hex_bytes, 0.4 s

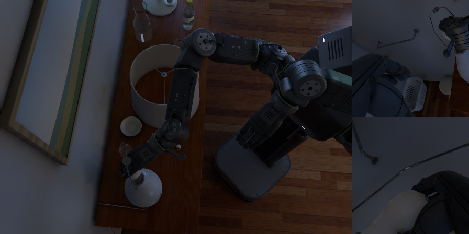R -132 1026 207, -46 87 -16, -65 -45 -61, 57, tips 12 7 105, 18 76 105, 3 77 105, -11 72 102, -23 70 93. L 209 793 270, 0 100 0, 76 0 65, 81, tips 13 10 103, 18 -89 104, 3 -89 105, -11 -90 102, -24 -88 86. Camera 1554, 1 93 36, 100 -1 0

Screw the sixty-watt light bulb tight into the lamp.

8198067FF8B365AB3D796800800800800800800800800800800800800800800800800800800800800800000800800800800800800800800800800800800800800800
